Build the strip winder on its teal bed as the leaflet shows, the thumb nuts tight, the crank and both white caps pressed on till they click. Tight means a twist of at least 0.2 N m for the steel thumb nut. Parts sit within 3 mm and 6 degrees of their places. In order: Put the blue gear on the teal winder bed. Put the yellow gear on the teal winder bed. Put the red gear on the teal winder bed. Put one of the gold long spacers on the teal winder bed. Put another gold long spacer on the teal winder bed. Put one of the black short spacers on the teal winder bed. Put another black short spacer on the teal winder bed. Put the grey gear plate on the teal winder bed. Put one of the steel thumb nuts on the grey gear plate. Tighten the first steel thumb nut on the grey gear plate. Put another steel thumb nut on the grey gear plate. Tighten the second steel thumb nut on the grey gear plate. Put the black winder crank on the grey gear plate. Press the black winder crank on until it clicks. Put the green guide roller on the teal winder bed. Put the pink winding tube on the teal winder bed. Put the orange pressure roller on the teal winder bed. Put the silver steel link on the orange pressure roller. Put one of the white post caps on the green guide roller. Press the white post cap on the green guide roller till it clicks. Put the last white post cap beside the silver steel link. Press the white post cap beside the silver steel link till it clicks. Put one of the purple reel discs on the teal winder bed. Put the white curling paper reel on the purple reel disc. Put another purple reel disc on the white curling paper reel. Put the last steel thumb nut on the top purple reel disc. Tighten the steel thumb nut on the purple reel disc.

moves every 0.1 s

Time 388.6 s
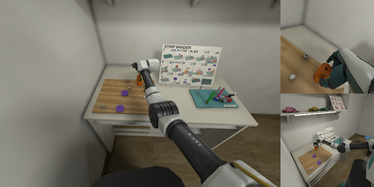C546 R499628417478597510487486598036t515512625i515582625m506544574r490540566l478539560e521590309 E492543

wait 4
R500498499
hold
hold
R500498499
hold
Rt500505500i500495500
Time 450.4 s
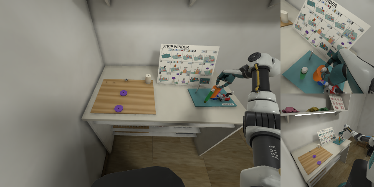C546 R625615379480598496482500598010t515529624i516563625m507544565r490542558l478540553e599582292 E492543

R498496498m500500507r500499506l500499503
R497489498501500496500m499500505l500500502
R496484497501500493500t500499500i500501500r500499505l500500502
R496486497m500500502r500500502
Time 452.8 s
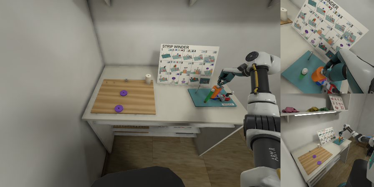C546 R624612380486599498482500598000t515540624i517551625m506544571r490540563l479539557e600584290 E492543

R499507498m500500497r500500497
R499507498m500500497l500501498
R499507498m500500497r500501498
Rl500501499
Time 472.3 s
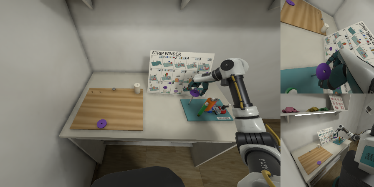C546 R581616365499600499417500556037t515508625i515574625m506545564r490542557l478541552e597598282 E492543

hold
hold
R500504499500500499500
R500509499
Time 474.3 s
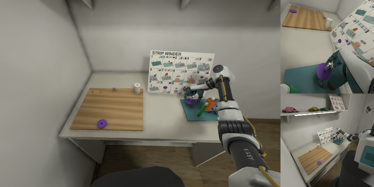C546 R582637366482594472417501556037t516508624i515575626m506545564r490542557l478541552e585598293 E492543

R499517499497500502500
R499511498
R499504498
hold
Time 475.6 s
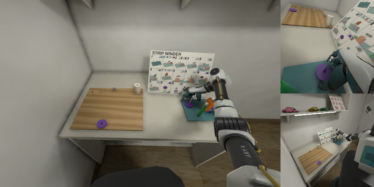C546 R582643366480593469417501556048t515503624i515587625m506544569r490541560l478540555e583597296 E492543

R499489499t500505500i500501500m500500505r500500504
R499474499i500497500r500500502l501499503
R499462498i500496501m500500502r500500502
R499458498r500500502
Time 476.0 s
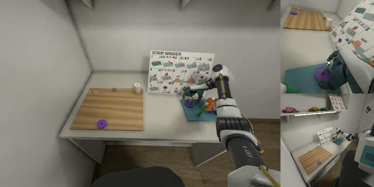C546 R581635366480593469417501556043t515508624i515587625m506544574r490541564l479539559e585596295 E492543

R497458499i500498500r500500502
R494458500i500499500
R485462503501501500500
R472469508501503499500
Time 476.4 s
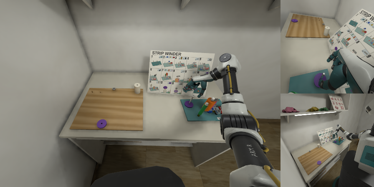C546 R579619367480593470418501557042t515508624i515585625m506544574r490541566l479539559e587593296 E492543

R459480512501504499500
R451491515502505499500
R447498517503505499500
R447501517503505498500
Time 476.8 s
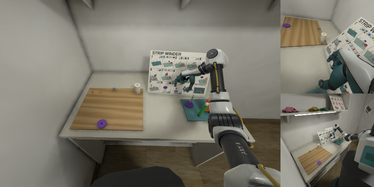C546 R560614373480594474422501562042t515508624i515585625m506544574r490541566l479539559e576597300 E492543

R447501516503505498500
R447501516502506498500
R447501516502506498500
R446501517503505498500
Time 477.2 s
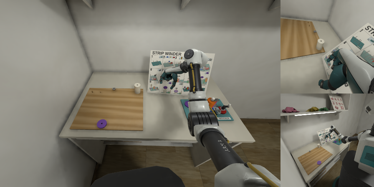C546 R538615381481596478427501568042t515508624i515585625m506544574r490541566l479539559e559600304 E492543

R448501516503505498500
R448500516503505498500
R447501516502505498500
R447500516502505498500
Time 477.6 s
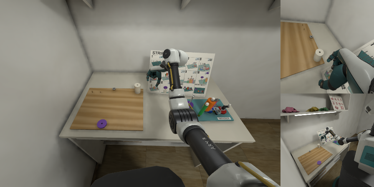C546 R517616388482597482432501573042t515508624i515585625m506544574r490541566l479539559e540599307 E492543

R447501516503506498500
R447501517503506498500
R458501513502504498500
R479499506
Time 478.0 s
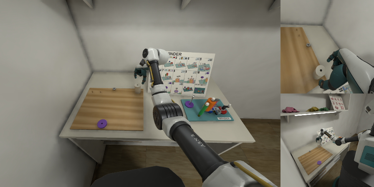C546 R497617395483598486437501578042t515508624i515585625m506544574r490541566l479539559e525592308 E492543

hold
R501498499501501500500
hold
hold
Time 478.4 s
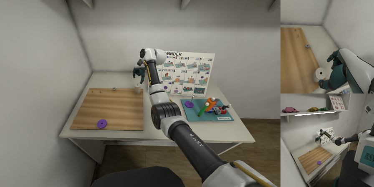C546 R496617396484598487438500579042t515508624i515585625m506544574r490541566l479539559e524592308 E492543

R499513498t500503500i500497500
R499526498t500507500i500493500m500500498r500500498l500500498
R500529498t500502500i500498500m500500501r500499500l501500500
R500519499t500506500i500494500m500500499r500500499l500500499
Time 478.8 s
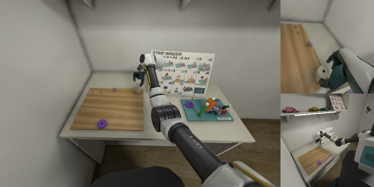C546 R496626396484598487438500579035t515513624i515580625m506544573r490540565l479539558e524595307 E492543

R499513499t500499500i500501500m500500501r500500501l500500501
R499509499
R499503499
hold
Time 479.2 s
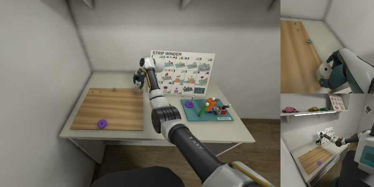C546 R496631396484598487438500579036t515512624i515581625m506544574r490540566l478539559e525596306 E492543

Ri500501500
hold
Rt500505500i500495500
hold
Rt500505500
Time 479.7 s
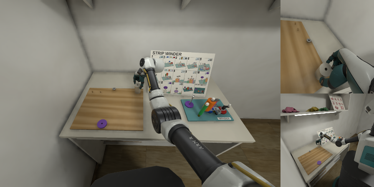C546 R496631396484598487438500579029t515516624i515577625m506544574r490540566l478539559e525596306 E492543

Rt500504500i500495500
Rt500504500i500495500
Ri500495500
Rt500501500i500498500
Rt500505499i500494499m500500499r500500499l501500499
Rt501510499i501490498m500500497r500500497l501500497
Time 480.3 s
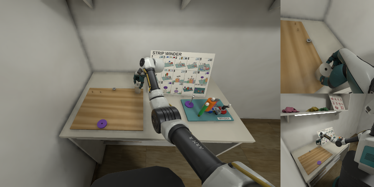C546 R496631396484598487438500579026t515518624i515574626m506544574r490540566l479539559e525596306 E492543

hold
R499496498t501511498i501489498m500500497r500500497
R500483498m500500497r500500497l501501497
R502468498m500500497
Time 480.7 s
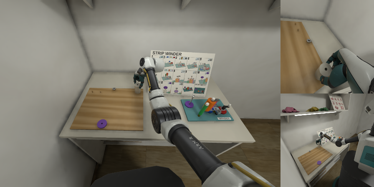C546 R496629395484598487438500579024t515519624i515573625m506544570r490540562l479539556e524596306 E492543

R510461496m500500497r500500497
R521463491m500500497r500500497l500500498
R533473486500499500500
R542482484m500500497r500501497l500500498
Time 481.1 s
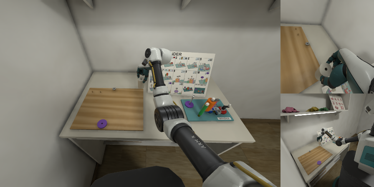C546 R504615393484598488438500579024t515519624i515573625m506544566r490540559l479540553e529596307 E492543

R548488482
R548489481499499500500
R548490481m500501498r499501499l500501499
R549490481500498500500
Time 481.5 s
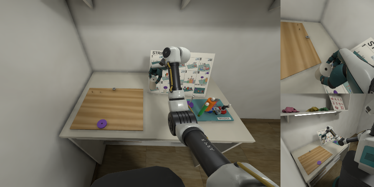C546 R524610386484598487437500578025t515519624i515573625m506544564r490541557l479540552e544602305 E492543

R549490481
R549489481r500502499l500501500
R547490482
R548490481499499500500
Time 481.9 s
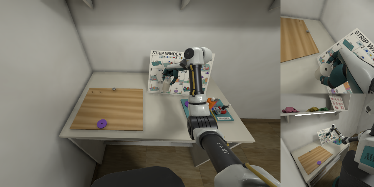C546 R544607378484598488436500577025t515519624i515573625m506545563r490543556l478542551e564603301 E492543

R548489481
R549489481
R549489481500499500500
R548490481t499510498
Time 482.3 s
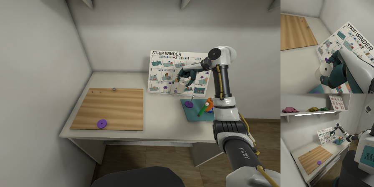C546 R565603371485598487435500576025t515519624i515573625m506545563r490543556l478542551e585598293 E492543

R547489482
R544490483
R529492488500499500500
hold
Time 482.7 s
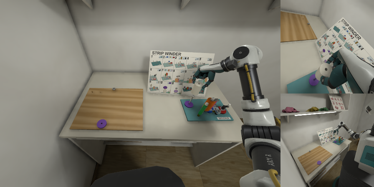C546 R582600365484598487435500576025t514519624i515573625m506545563r490543556l478542551e600591285 E492543

R499498499
Rt501510499
hold
hold
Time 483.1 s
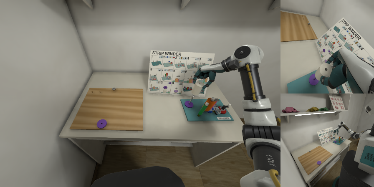C546 R582600365485598487434500575025t514519624i515573625m506545563r490543556l478542551e600591284 E492543

R500502498
R499506498499501500500
R499506499
R499505499500500500500
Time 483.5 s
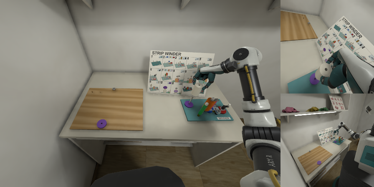C546 R582603365484598486435501576025t514519624i515573625m506545563r490543556l478542551e600591284 E492543

R499504499
R499505498
R499506499
R499506499t502511498
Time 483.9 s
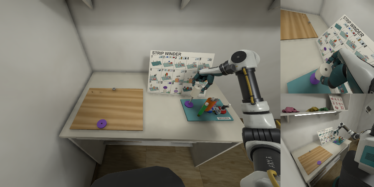C546 R582606365484598486435500576025t514519624i515573625m506545563r490543556l478542551e600592283 E492543

R499503499
hold
hold
hold
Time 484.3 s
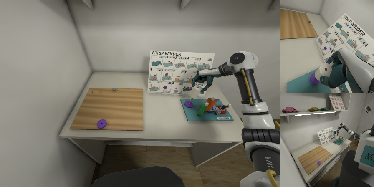C546 R582607365484598486435500576025t515519624i515573625m506545563r490543556l478542551e600593282 E492543

R499510498
R499522498
R499529499
R499528499
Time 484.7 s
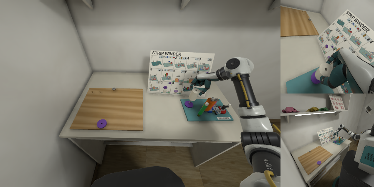C546 R582615365484598486435500576025t515519624i515573625m506545563r490543556l478542551e600596280 E492543

R499528499
R499526499
R499519498
R499510498
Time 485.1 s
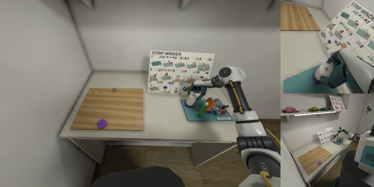C546 R582626365484598486435500576025t515519624i515573625m506545563r490543556l478542551e598600278 E492543

hold
hold
hold
R499498499t500505499i501495499
Rt501500500i500499500
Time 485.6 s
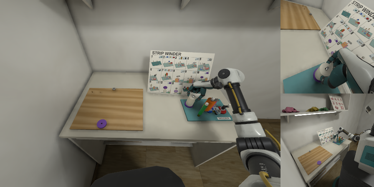C546 R582627365484598486435500576025t515519624i515573625m506545563r490543556l478542551e598600278 E492543

Rt500498500i500502500
Rt500496500i500504500
Rt500490500i500511500m500499503r500499502l500499501
Rt500487500i500513500m500499506r500496504l500499503
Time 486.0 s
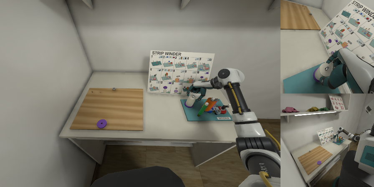C546 R582627365484598486435500576032t515515624i515579625m506544563r490543556l478541551e598600278 E492543

Rt500490500m500500507r500499505l500499503
Rt500495500i500504500m500500506r500499503l501499506
Rt500499500m500500505r500501505
Rm500500504l501499504
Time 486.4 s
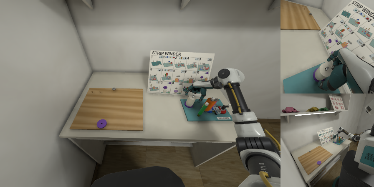C546 R582627365484598486435500576046t515505624i515588625m506544571r490541561l478540556e598600278 E492543

hold
Rr500500502
R499490499l500500501
R499475499r500499501
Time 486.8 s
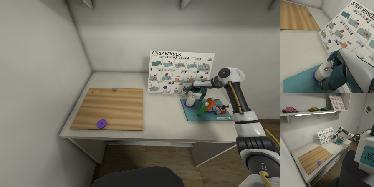C546 R582625365484598486435500576046t515505624i515588626m506544574r490541565l479539559e598600278 E492543

R493465500r500499501
R481467503501498499500
R467478507501497499500
R457494510502496498500
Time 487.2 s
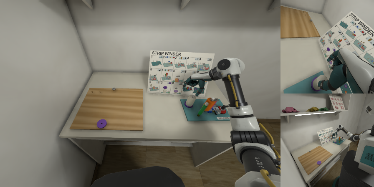C546 R573615367486598487433500574046t515505624i515588626m506544574r490540566l479539560e594599284 E492543

R451504511502496498500
R448508512502496498500
R448508512502496498500
R450508511503495497500
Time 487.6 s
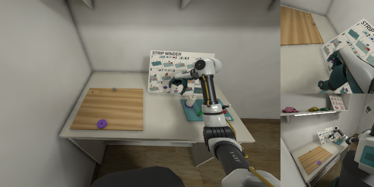C546 R553618372489599489428500570046t515505624i515588626m506544574r490540566l479539560e576607292 E492543

R449508511503495498500
R449509512503496498500
R449509512503496498500
R450508512502496498500
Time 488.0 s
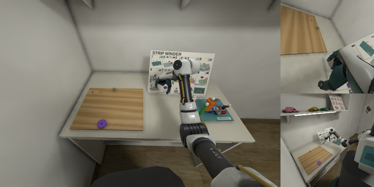C546 R532623378493599492424500565046t515505624i515588626m506544574r490540566l479539560e554610297 E492543

R449508512503496498500
R450508511503496497500
R450508511503496498500
R449508512503495498500
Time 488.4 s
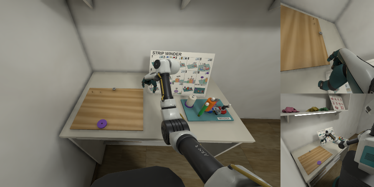C546 R512627383496600495420500560046t515505624i515588626m506544574r490540566l479539560e535608300 E492543

R449509512503495498500
R449509511503496498500
R450508511503496498500
R449508511504496499500
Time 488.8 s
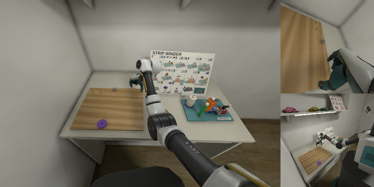C546 R493631388499600497417500555046t515505624i515588626m506544574r490540566l479539560e521601302 E492543

R460506509503497499500
R480502504
hold
hold
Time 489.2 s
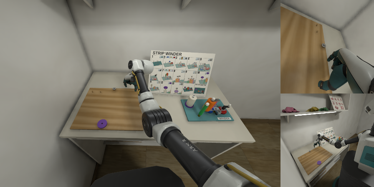C546 R483633391500600500415500553046t515505624i515588626m506544574r490540566l479539560e515596303 E492543

hold
hold
B499500501
B492499508
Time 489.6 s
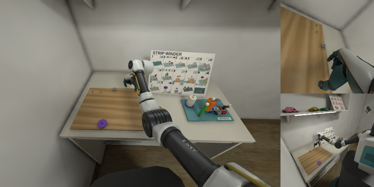C546 R483633391500600500415500553046t515505624i515588626m506544574r490540566l479539560e516596303 E492543

B480498521
B465497536
B453496548
B443495558
